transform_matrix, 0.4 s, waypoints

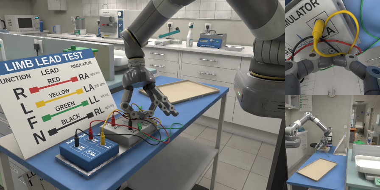R 476 123 64, -19 29 -94, -84 -55 0, 0, tips 0 -10 158, 30 112 168, 0 6 161, -30 113 167. Base. Camera 299 857 409, 22 -92 -33, -97 -24 1
matrix: 0.513 -0.837 -0.189 0.476 -0.786 -0.547 0.288 0.123 -0.345 0.000 -0.939 0.064; gripper: 0.000; thumb: 0.000 -0.010 0.158; index: 0.030 0.112 0.168; middle: 0.000 0.006 0.161; ring: -0.030 0.113 0.167
base: 0.000 0.000 0.000

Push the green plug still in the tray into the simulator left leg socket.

matrix: 0.512 -0.838 -0.190 0.476 -0.786 -0.546 0.289 0.123 -0.346 0.001 -0.938 0.070; thumb: 0.000 -0.002 0.151; index: 0.030 0.110 0.168; middle: 0.000 -0.010 0.149; ring: -0.030 0.111 0.168
